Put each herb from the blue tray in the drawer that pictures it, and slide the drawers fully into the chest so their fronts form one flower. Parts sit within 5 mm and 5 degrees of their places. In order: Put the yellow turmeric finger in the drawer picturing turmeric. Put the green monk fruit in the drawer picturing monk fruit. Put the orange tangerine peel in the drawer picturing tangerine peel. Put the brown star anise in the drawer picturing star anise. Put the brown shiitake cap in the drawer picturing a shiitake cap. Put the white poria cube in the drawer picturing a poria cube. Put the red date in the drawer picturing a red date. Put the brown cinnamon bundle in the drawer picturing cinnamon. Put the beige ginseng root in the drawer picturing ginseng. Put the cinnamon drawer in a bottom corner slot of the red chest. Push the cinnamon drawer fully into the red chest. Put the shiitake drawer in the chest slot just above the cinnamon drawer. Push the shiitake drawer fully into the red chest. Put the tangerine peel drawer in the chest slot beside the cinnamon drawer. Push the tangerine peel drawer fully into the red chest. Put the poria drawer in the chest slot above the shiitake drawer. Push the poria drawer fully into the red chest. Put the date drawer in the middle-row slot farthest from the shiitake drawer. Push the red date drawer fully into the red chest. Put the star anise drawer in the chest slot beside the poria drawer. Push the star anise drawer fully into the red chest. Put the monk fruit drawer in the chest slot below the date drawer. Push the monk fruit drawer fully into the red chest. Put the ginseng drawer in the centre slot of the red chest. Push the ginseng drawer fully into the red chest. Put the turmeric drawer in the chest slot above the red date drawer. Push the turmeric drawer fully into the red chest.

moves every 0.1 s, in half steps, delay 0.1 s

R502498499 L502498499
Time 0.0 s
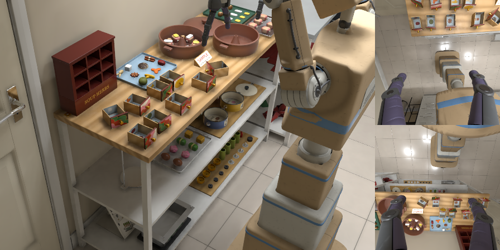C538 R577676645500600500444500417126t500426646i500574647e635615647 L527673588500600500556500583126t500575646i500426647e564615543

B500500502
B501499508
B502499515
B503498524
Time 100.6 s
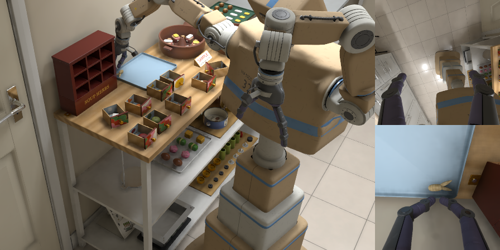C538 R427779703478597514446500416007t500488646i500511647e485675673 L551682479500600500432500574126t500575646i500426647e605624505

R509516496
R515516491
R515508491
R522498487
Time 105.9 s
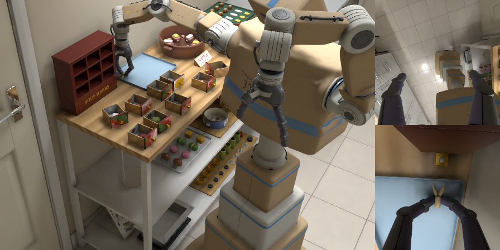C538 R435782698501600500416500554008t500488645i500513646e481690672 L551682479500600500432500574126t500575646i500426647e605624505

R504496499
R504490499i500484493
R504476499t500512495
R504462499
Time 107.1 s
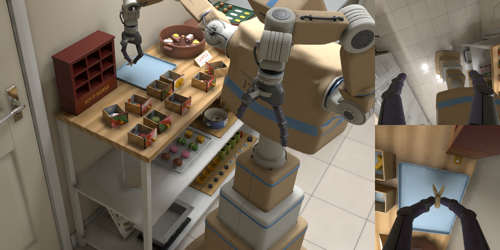C538 R448765695499600501408499539007t500488645i500512645e495671681 L551682479500600500432500574126t500575646i500426647e605624505

R610500473499462498500
R613498472499460498500
R611498471499462498500
R608498474499462498500
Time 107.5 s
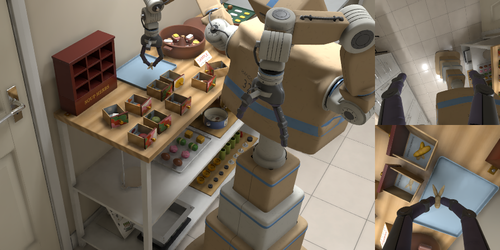C538 R470765690499600501401499513007t500488645i500512645e513662686 L551682479500600500432500574126t500575646i500426647e605624505

R595500477499466498500
R575504482499474498500
R551510488498482499500
R528514495498490499500
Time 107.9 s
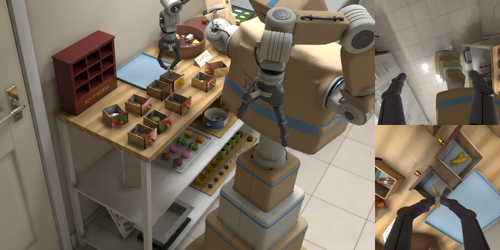C538 R488766686500600501400500491007t500488645i500512645e526656686 L551682479500600500432500574126t500575646i500426647e605624505

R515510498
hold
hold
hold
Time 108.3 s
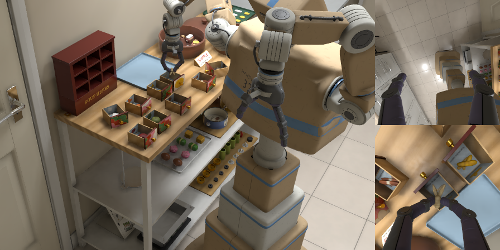C538 R490768685500600500401500488007t500488645i500512645e528657687 L551682479500600500432500574126t500575646i500426647e605624505

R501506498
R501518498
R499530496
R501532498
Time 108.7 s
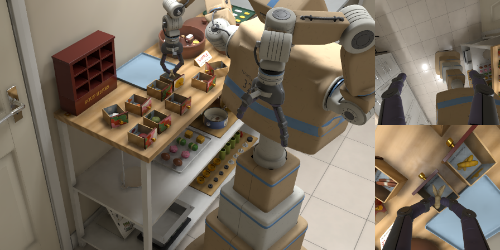C538 R490771685500600500401500488007t500488645i500512645e527658687 L551682479500600500432500574126t500575646i500426647e605624505

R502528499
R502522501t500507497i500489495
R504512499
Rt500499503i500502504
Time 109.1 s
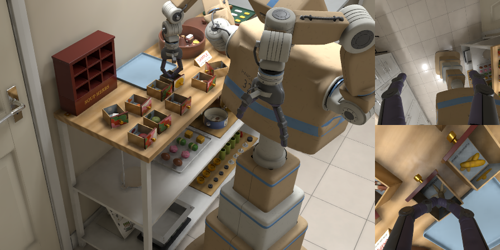C538 R489777685500600500401500488000t500494643i500506643e524663689 L551682479500600500432500574126t500575646i500426647e605624505

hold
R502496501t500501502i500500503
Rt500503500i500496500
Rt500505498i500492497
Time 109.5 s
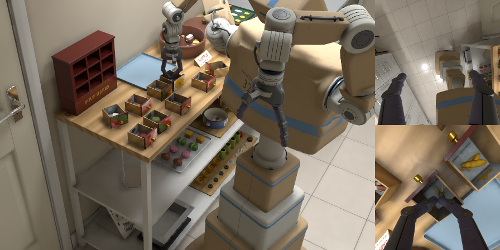C538 R490777685500600500401500488000t500493646i500508647e524663689 L551682479500600500432500574126t500575646i500426647e605624505

Rt500509496i500486494
R502492501t500506497i500491495
R502478499t500499499i500498498
R504464499500498500500t500489500i500510500
R506452500500494500500t500484500i500516500
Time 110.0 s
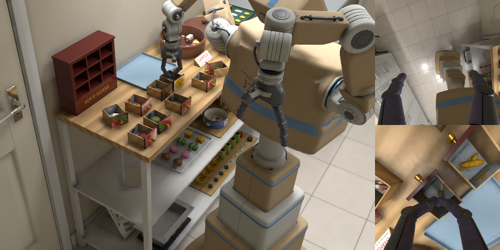C538 R489775685500600500401500488000t500493646i500506646e524662689 L551682479500600500432500574126t500575646i500426647e605624505

R509448504500484500500i500515501
R516456508500460500500t500493500i500509500
R524468512500440500500i500503500
R529480514500424500500
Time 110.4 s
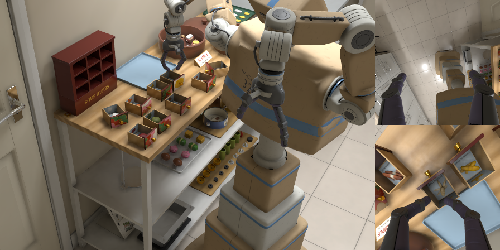C538 R491766686500600501405500469026t500478646i500521646e529655686 L551682479500600500432500574126t500575646i500426647e605624505

R533488515500418500500
R533494515500416500500
R533498515500418500500e494474482
R533498515500418500500e475462471
